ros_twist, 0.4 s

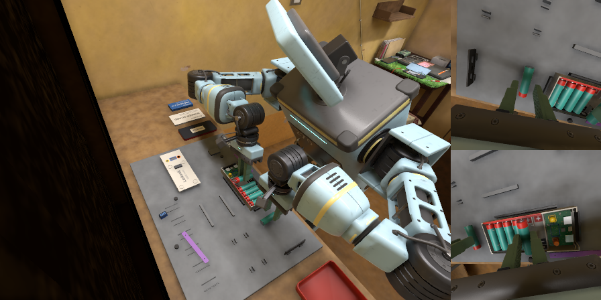R 411 -10 877, 11 23 -97, 4 -97 -23, 17. L 411 143 871, -1 0 -100, 9 -100 0, 28. Base. Camera 754 408 1483, -39 -62 -68, -87 49 5

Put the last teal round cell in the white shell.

right_twist: {linear: {x: -0.003, y: -0.002, z: -0.030}, angular: {x: 0.00, y: -0.01, z: 0.01}}
right_gripper: {position: 0.000}
left_twist: {linear: {x: 0.000, y: 0.001, z: -0.052}, angular: {x: -0.01, y: 0.00, z: 0.00}}
left_gripper: {position: 0.028}
cmd_vel: {linear: {x: 0.000, y: 0.000}, angular: {z: 0.000}}
